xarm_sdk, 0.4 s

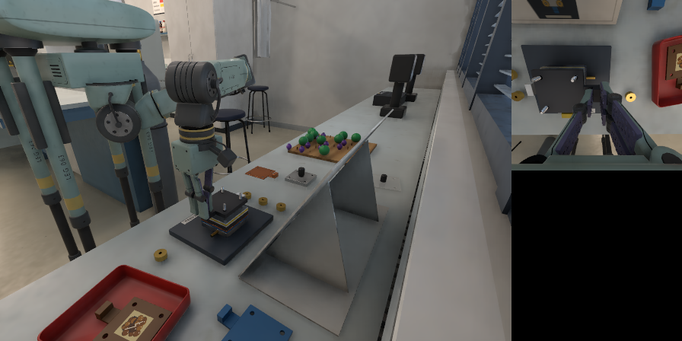R 606 -65 98, -2 -1 -100, -1 -100 1, 11. Base. Camera 953 -372 386, -52 75 -42, 82 57 -1
arm.set_servo_cartesian([605.8, -64.8, 98.0, 179.3, 1.1, -0.5])
arm.set_gripper_position(80)
base.move(0.0, 0.0, 0.0)

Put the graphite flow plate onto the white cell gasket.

arm.set_servo_cartesian([606.0, -64.7, 89.4, 179.4, 1.0, -0.4])
arm.set_gripper_position(1)
base.move(-0.2, -0.2, 0.0)
